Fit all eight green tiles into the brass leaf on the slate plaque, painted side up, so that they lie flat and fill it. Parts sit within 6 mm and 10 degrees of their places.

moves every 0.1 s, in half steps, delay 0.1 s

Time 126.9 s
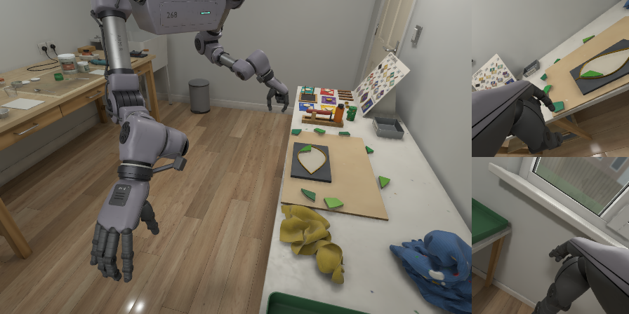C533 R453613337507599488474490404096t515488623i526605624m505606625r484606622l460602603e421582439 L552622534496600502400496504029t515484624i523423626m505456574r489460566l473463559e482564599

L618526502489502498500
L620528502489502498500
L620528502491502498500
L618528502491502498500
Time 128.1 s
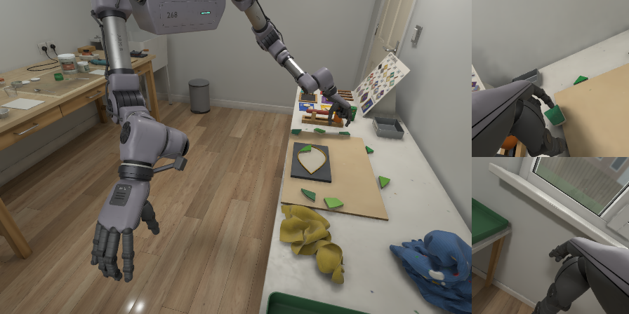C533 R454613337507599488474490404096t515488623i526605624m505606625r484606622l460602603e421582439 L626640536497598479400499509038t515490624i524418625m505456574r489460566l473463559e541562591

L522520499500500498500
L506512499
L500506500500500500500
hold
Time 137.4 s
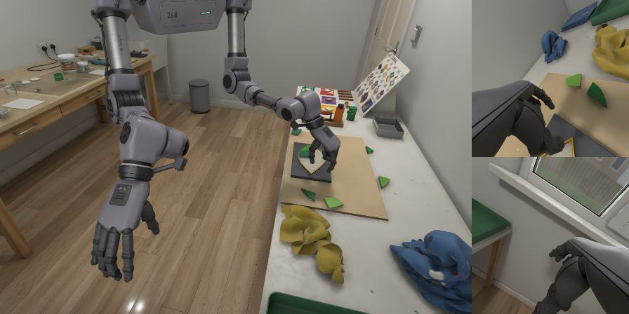C533 R453613337507599488474490404096t515488623i526605624m505606625r484606622l460602603e421582439 L578637442501600503433498574033t515487624i523421626m505457574r489460566l473463560e507585514

L514508388494556501500
L514514398494552501500
L512522423494538501500
L506526449496526501500
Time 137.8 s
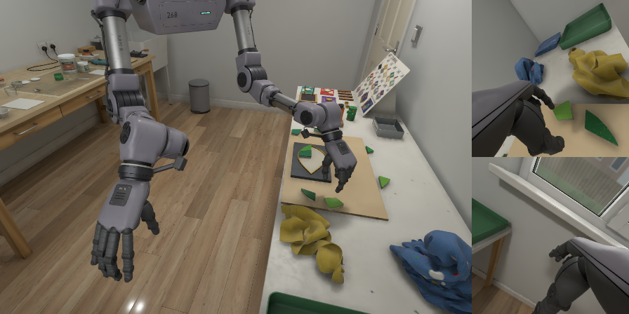C533 R454612337507599488474490404096t515488623i526605624m505606625r484606622l460602603e421582439 L581639419501600500466501594033t515487624i523421626m505457574r489460566l473462560e521576499

L502522475
L502514491498504500500
hold
hold
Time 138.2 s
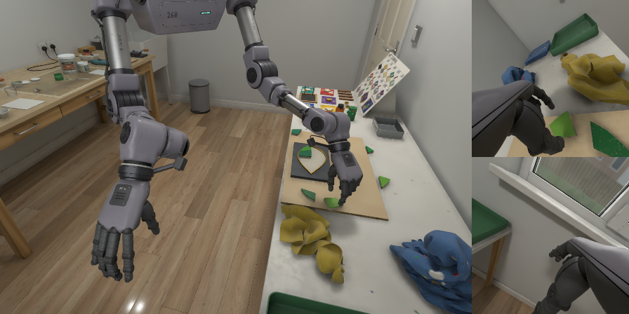C533 R453613337507599488474490404096t515488623i526605624m505606625r484606622l460602603e421582439 L581643414500600498474502596033t515487624i523421626m505457574r489460566l473462560e524573496

hold
L499508502
L499516504
L499522504
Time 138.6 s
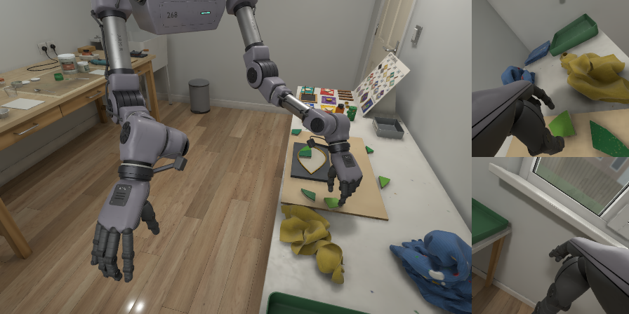C533 R453613337507599488474490404096t515488623i526605624m505606625r484606622l460602603e421582439 L581645415500600498474502596033t515487624i523421626m505457574r489460566l473462560e525573496

L500522502
L500520500
L500516500t501498500i500502500
L500510500t500495500i499505500
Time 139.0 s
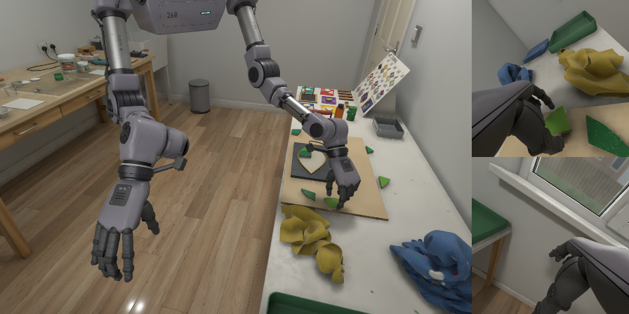C533 R453613337507599488474490404096t515488623i526605624m505606625r484606622l460602603e421582439 L581649415500600498474502596033t515487624i523421626m505457574r489460566l473462560e526572495

L502506500
Lt500496500i499506500
Lt500496500i499506500
Lt500496500i499506500
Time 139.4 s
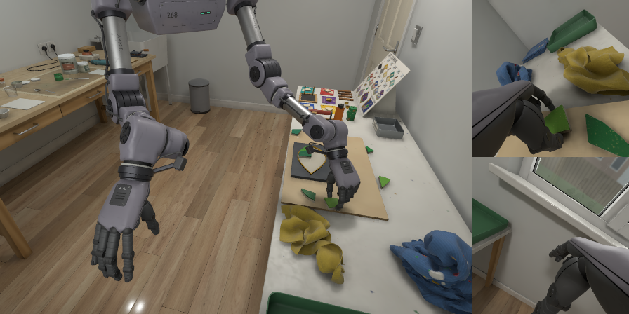C533 R453613337507599488474490404096t515488623i526605624m505606625r484606622l460602603e421582439 L581649415500600498474502596025t515482624i523427626m505457574r489460566l473462560e527571495

Lt501500500i500502500
Lt501495499i500506498m500500499r500500499l500500499
Lt501491498i499510497m500500497r500500497l500500497
L498500500t501488498i499511497
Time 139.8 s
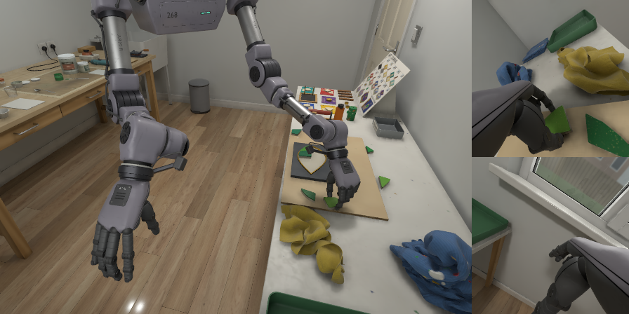C533 R453613337507599488474490404096t515488623i526605624m505606625r484606622l460602603e421582439 L581650415500600498474502596024t515482624i523429625m505456573r489460565l473462559e526571495

L498496499t501490498i500509498m500500497r500500497
L500490498t501492499i499508498m500500497r500500497l500500498
L502482500i499507499m500500497l500500498
L500474502501502498500m500500497r500500497l500500498
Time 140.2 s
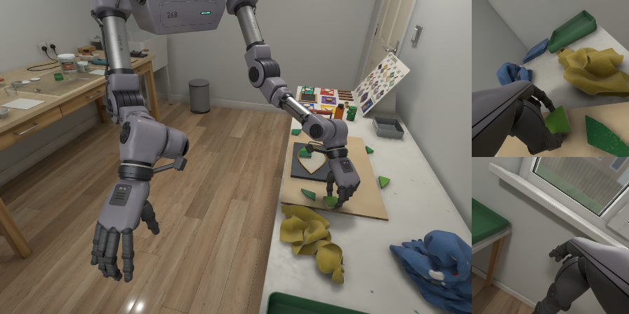C533 R453613337507599488474490404096t515488623i526605624m505606625r484606622l460602603e421582439 L581648415500600498473502596023t514481624i523430625m505456569r489460561l473462556e526572495

L498458509502510500500t501493499m500500497r500500497l500500498
L496446519500518500500m500500497l500499498
L495456540500536500500m500500497r500499498l500499498
L489476558500552502500
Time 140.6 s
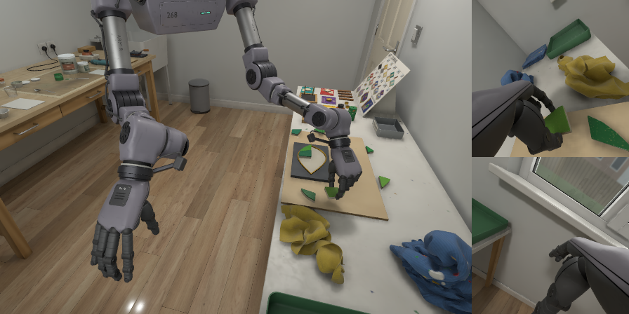C533 R453613337507599488474491404096t515488623i526605624m505606625r484606622l460602603e421582439 L580638419501600498488502599023t514481624i523429626m505456566r489460558l473462553e524576501

L488492571500564502500
L488498577500570502500i499507498m500499499r500498499l500499499
L486500579500572502500
L486500577500572502500
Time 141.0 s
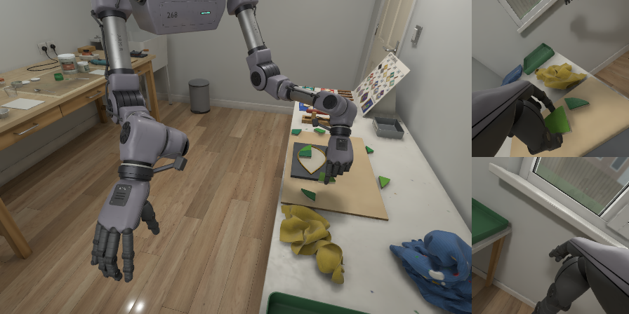C533 R453613337507599488474491404096t515488623i526605624m505606625r484606622l460602603e421582439 L577637435500600498535501594024t514481624i523429625m505456564r488458557l472461552e531578511

L486500577500572502500i500506499
L486500579500572502500
L486500579500572502500
L486502577500572502500
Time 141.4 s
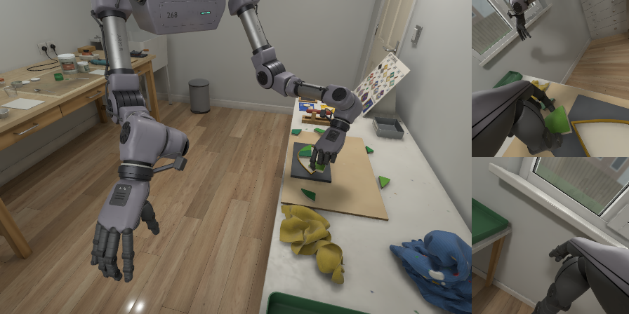C533 R453613337507599488474491404096t515488623i526605624m505606625r484606622l460602603e421582439 L574637451500600498577501564024t514481624i523429626m505455564r488457557l472461552e536578517

L486502577500572502500
L485502576502570501500
L487506565502560501500
L491510549502546501500
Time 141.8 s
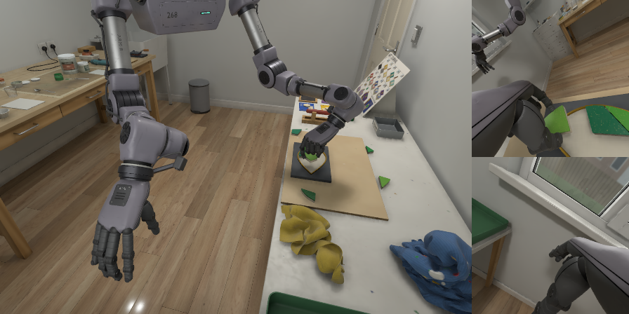C533 R453613337507599488474491404096t515488623i526605624m505606625r484606622l460602603e421582439 L571638466499600499598501520024t514481624i523429626m505455564r488457557l472461552e536579519

L495516530502528501500
L497518513502512501500
L499512502
L500506500
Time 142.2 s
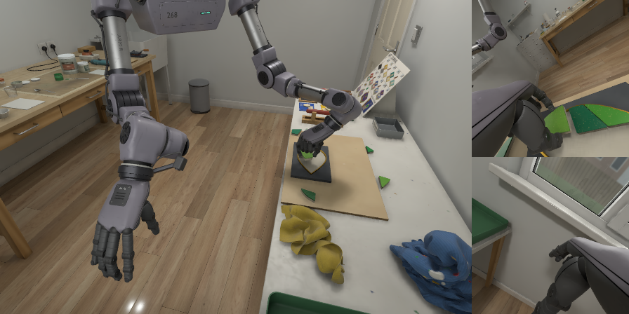C533 R453613337507599488474490404096t515488623i526605624m505606625r484606622l460602603e421582439 L570641470498600500600502507024t514481624i523429626m505455564r488457557l472461552e536579518

hold
hold
L500500500
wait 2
L502508500
L502514500502502500500
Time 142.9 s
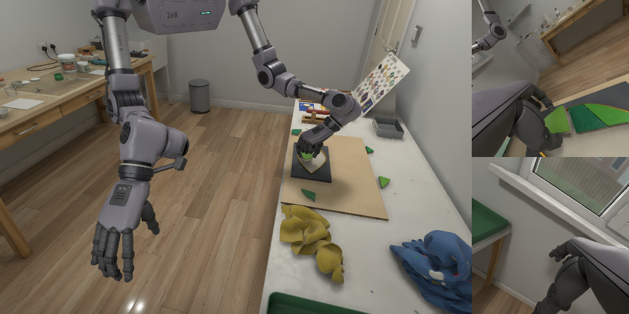C533 R453613337507599488474490404096t515488623i526605624m505606625r484606622l460602603e421582439 L570641470498600500600502508024t514481624i523429626m505455564r488457557l472461552e536578518

L501516498
L500514498500500500500
L500510502
L501506506
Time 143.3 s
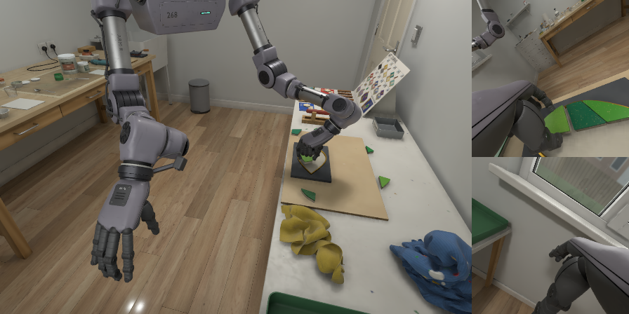C533 R453613337507599488474490404096t515488623i526605624m505606625r484606622l460602603e421582439 L570645470498600501600502507024t514481624i523429626m505455564r488457557l472461552e536578516

L503506503500500502500t502494500
L502506501499500506500
L502504500500500510500
L502502500500500510500
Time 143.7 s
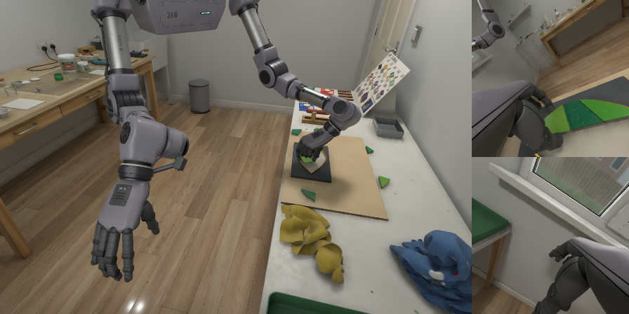C533 R453613337507599488474490404096t515488623i526605624m505606625r484606622l460602603e421582439 L570646471495600501600505507024t515482624i523429626m505455564r488457557l472461552e539576515

L499502502
L497500505500500502500
hold
L500500500500500502500t501495499i500505499
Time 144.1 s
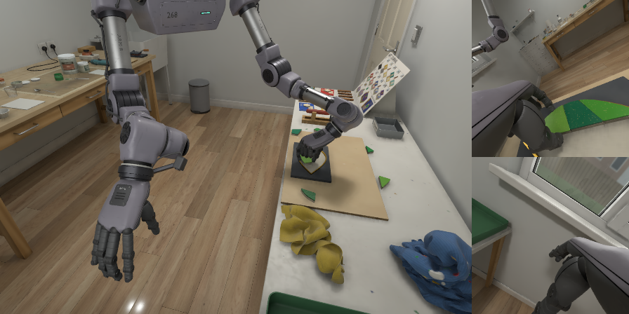C533 R453613337507599488474490404096t515488623i526605624m505606625r484606622l460602603e421582439 L570646471491600501599509507024t515482625i523429626m505455564r488457557l472461552e540576514

Lt501498500i500502500
Lt501500500i500499500
Lt500501500
Lt500501500i500499500
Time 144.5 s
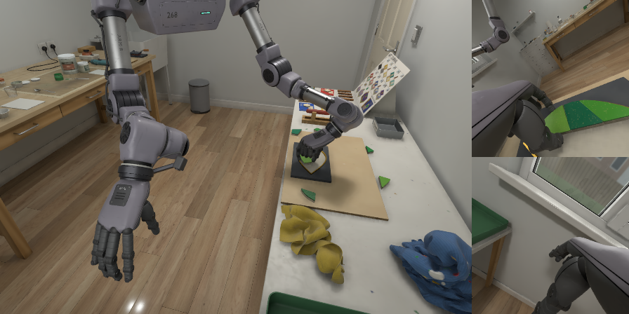C533 R453613337507599488474490404096t515488623i526605624m505606625r484606622l460602603e421582439 L570646471490600502599510507026t515482625i523428626m505455564r488457557l472461552e540575514

Lt500501500i500499500
Lt500503500i500497500
Lt500505500i500496500
Lt500506500i500497500
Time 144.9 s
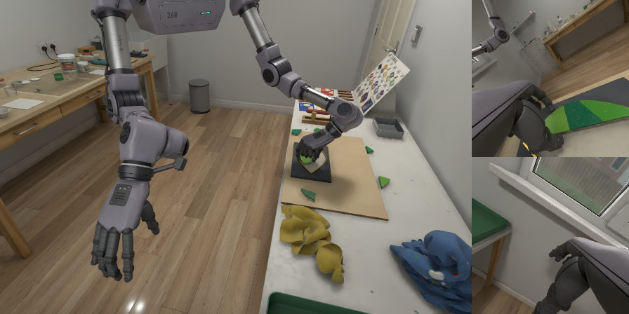C533 R453613337507599488474490404096t515488623i526605624m505606625r484606622l460602603e421582439 L570646471490600502599510507028t515484624i523426626m505455564r488457557l472461552e540575514

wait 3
Lt501502500
hold
hold
L500496500t500501500
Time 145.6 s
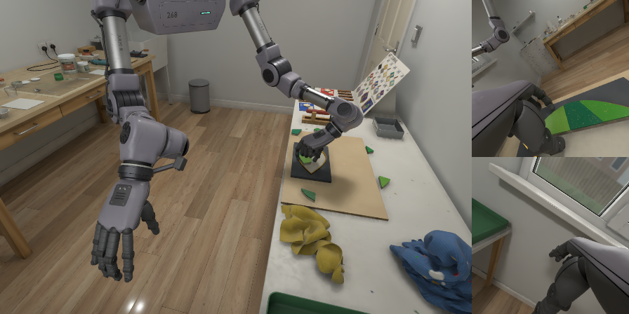C533 R453613337507599488474490404096t515488623i526605624m505606625r484606622l460602603e421582439 L570646471490600502599509507034t515488624i523424626m505455564r488457557l472461552e540575514

L500490500
L500484500t500498500i500499500m500501503r500501503l500501502
L500480500i500502500m500501510r500503509l501502508
L500482500t500494500i500503500m500501510
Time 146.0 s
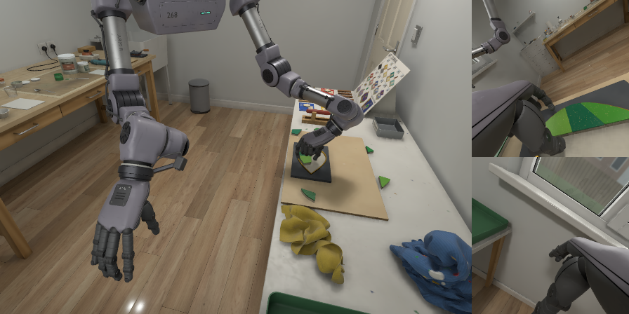C533 R453613337507599488474490404096t515488623i526605624m505606625r484606622l460602603e421582439 L570643471490600502599509507033t516488624i523423626m505457567r488459560l473462554e539576515

L499486496500498500500r500501506
L498482482500488500500t500495500
L495474464500476498500t500499500i500502500
L492478442500462498500t500495499i500506499m500500498r500500499l500500499
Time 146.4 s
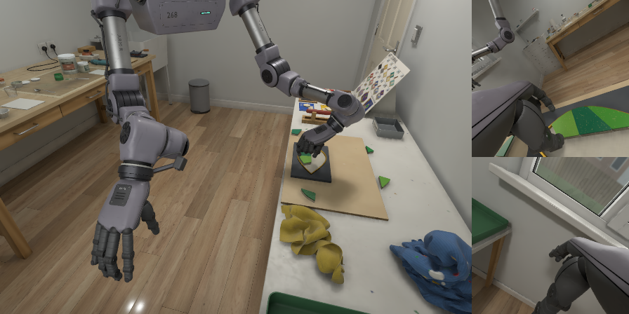C533 R453613337507599488474490404096t515488623i526605624m505606625r484606622l460602603e421582439 L570639467491600501598509516026t516483624i523427626m505457574r489460566l473463560e539577516

L487486421499448496500t499499500i500500499m500499500r500500501l500499500
L486494407499440496500t499498500i500498500m500500501r500500501
L485498403499438496500m500500501r500500501
L485500403501436496500
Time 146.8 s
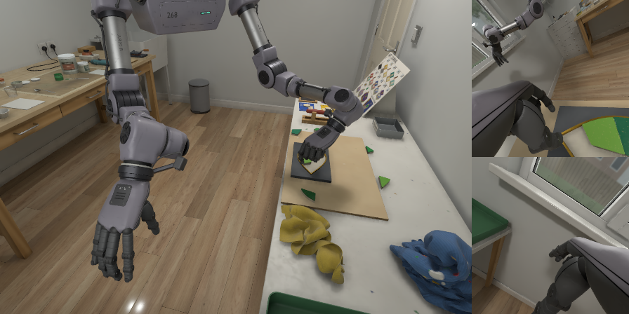C533 R453613337507599488474490404096t515488623i526605624m505606625r484606622l460602603e421582439 L567637449494600498584506554024t515481624i523427625m505456575r489460567l473462560e535577513

L485502405501438496500l500501500
L485508405501438496500
L487516413501444496500
L489522431499456496500
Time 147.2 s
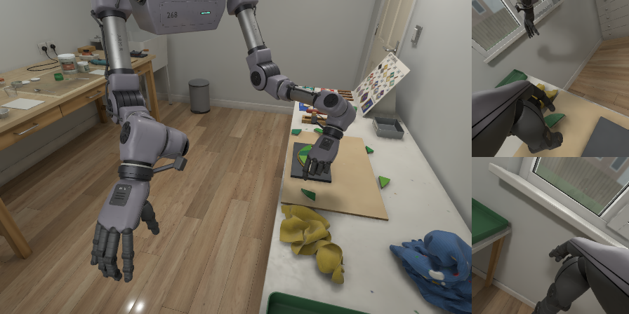C533 R453613337507599488474490404096t515488623i526605624m505606625r484606622l460602603e421582439 L564639430497600498554503584024t515480624i523426626m505456574r489460567l473463560e527577505

L494526456499472496500
L497520480499486496500
L500512492500494498500
L500506498
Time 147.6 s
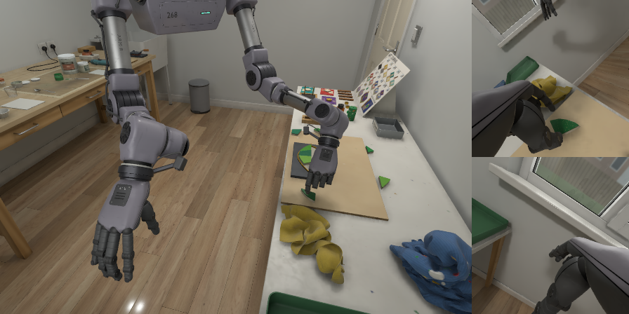C533 R453613337507599488474490404096t515488623i526605624m505606625r484606622l460602603e421582439 L564643423499600498541503591024t515480624i523426626m505456574r489460567l473463560e524577502

hold
hold
L500506502
L501514504
L501522504
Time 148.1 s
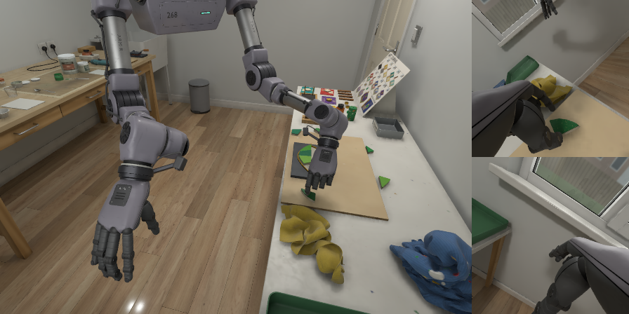C533 R453613337507599488474490404096t515488623i526605624m505606625r484606622l460602603e421582439 L564644424499600498541503591024t515480624i523426626m505456574r489460567l473463560e524577502

L501524504500498500500
L500520502
L500516500t500498500i500501500
L500510498t500495500i499505500
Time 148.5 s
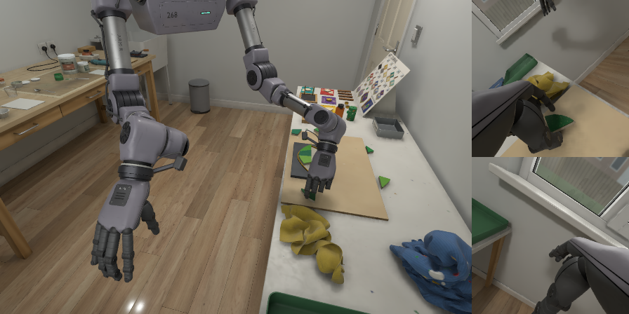C533 R453613337507599488474490404096t515488623i526605624m505606625r484606622l460602603e421582439 L564648424499600498541503591024t515480624i523426626m505456574r489460567l473463560e525576502

L500506500
Lt500495500i499505500
Lt500496500i499505500
Lt500496500i499505500
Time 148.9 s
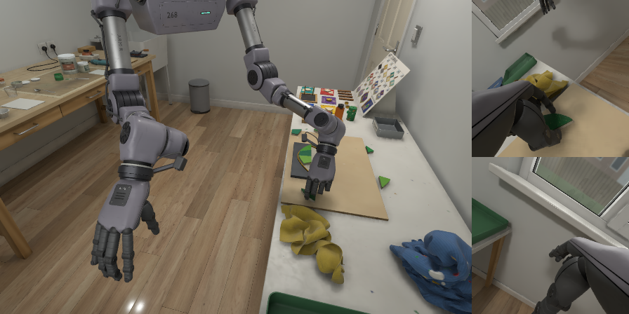C533 R453613337507599488474490404096t515488623i526605624m505606625r484606622l460602603e421582439 L564649424499600497541503591016t515475624i522432626m505456574r489460567l473463560e525576502

Lt501500500i500501500
Lt501495499i500505499m500500499r500500499l500500499
Lt501491498i499509497m500500497r500500497l500500498
Lt501489497i499510497l500500497
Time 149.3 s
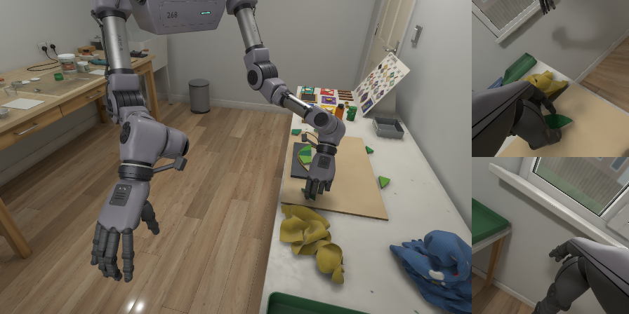C533 R453613337507599488474490404096t515488623i526605624m505606625r484606622l460602603e421582439 L564649424499600497541503591014t515474624i522433626m505456574r489460566l473463559e525576502

L500496500t500491498m500500497r500500497
L500490500t501491498m500500497r500500497l500500497
L500482500m500500497r500500497
L500476500i499508498m500500497r500500497l500500498
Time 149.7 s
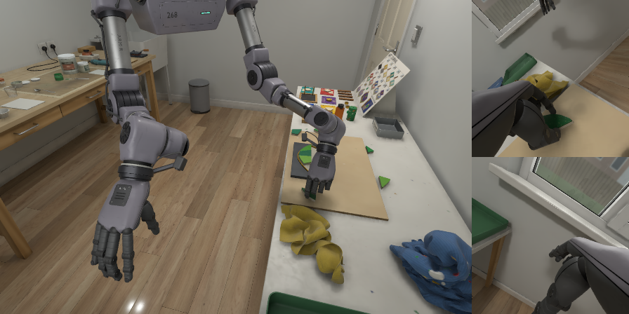C533 R453613337507599488474490404096t515488623i526605624m505606625r484606622l460602603e421582439 L564648424499600498541503591013t514473624i522434625m505456570r489460562l473463556e525576502

L502460510500492500500t502492498m500500497r500500497l500499498
L506446525500482500500i499507498m500500497l500499498
L511458553500466500500m500500497r500499498
L515478572500450500500
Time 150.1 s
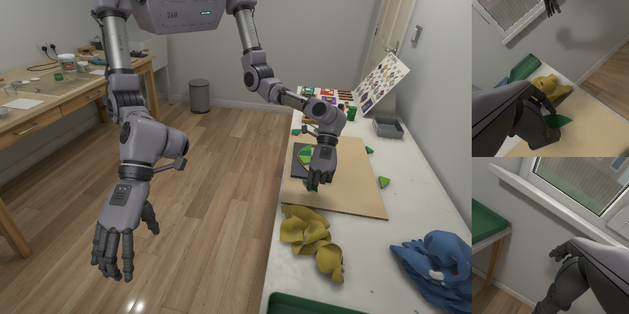C533 R453613337507599488474491404096t515488623i526605624m505606625r484606622l460602603e421582439 L565639428499600497532503595013t515473624i522434625m505456566r489460559l473462553e519581510

L519492586500438500500t501493499m500499498r500499499l500499499
L522498589500434500500r500499499
L521502588500432500500l500499499
L520502584500432500500
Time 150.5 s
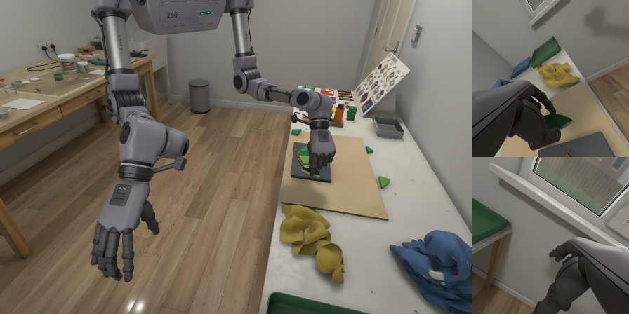C533 R453613337507599488474491404096t515488623i526605624m505606625r484606622l460602603e421582439 L569637446501600497488503599014t514473624i522434625m505455564r488458557l473461552e509588529

L519502578500432500500
L520500573502432500500
L519500570502430500500
L518502566500430500500
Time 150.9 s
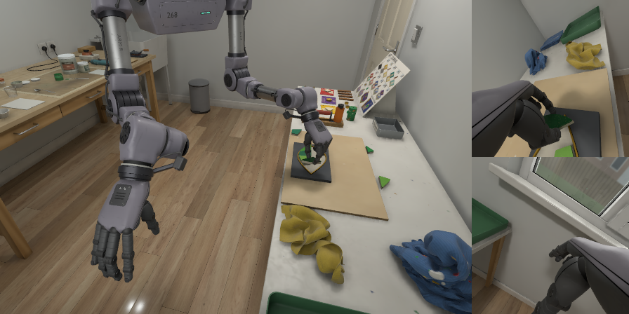C533 R453613337507599488474491404096t515488623i526605624m505606625r484606622l460602603e421582439 L573637462501600498442503582014t514473624i522434625m505455564r488458557l472461552e499589539

L517502562500430498500
L518502557501432498500
L517502552502434500500
L516502548502432500500
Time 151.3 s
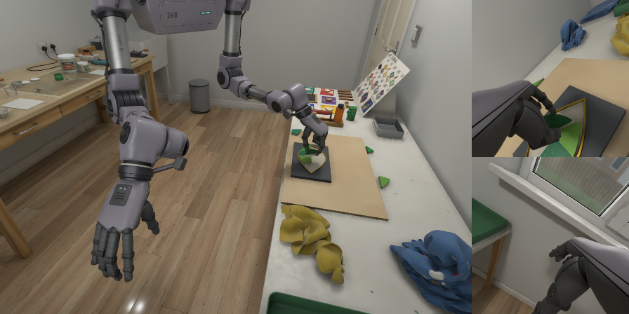C533 R453613337507599488474491404096t515488623i526605624m505606625r484606622l460602603e421582439 L576637475503600498410503544014t514473624i522434625m505455564r488458557l472461552e494589543

L515502546502430500500
L516502539502430500500
L517502535502430500500
L516500531502430500500
